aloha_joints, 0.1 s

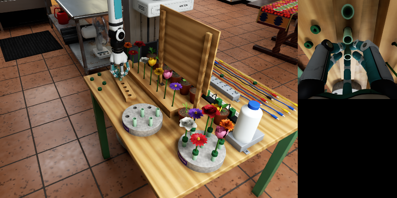R joints 67 53 126 5 0 -102, 197 -324 872, 0 0 -100, 87 49 0, 26, tips 0 -20 147, 20 -7 147, 12 17 147, -13 18 146, -20 -7 146. Torso joints 880. Base. Camera 1276 -750 1578, -68 40 -61, 50 87 1
[1.171, 0.928, 2.201, 0.089, 0.008, -1.773, 0.16, 0.000, -0.020, 0.147, 0.020, -0.007, 0.147, 0.012, 0.017, 0.147, -0.013, 0.018, 0.146, -0.020, -0.007, 0.146, 0.880, 0.000, 0.000, 0.000]

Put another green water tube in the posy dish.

[1.171, 0.928, 2.201, 0.089, 0.008, -1.772, 0.11, 0.000, -0.015, 0.147, 0.015, -0.005, 0.147, 0.009, 0.013, 0.147, -0.010, 0.014, 0.146, -0.016, -0.005, 0.146, 0.880, 0.000, 0.000, 0.000]
